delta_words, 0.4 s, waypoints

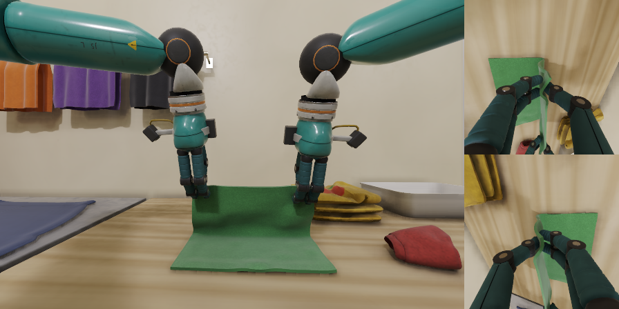R 135 78 382, -2 94 35, -10 35 -93, 0, tips 0 -8 146, 12 4 147, -12 4 147. L -61 66 386, 8 94 34, 7 -35 94, 0, tips 0 10 147, 12 -6 148, -12 -7 148. Base. Head 6 0. Camera 956, 0 0 100, 100 0 0

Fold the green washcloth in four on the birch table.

R down 9 near 14 tipaway 3t500517491i500486493m500487493 L left 4 down 12 near 19 tipaway 0t500482491i500515493m500513494 B500500500
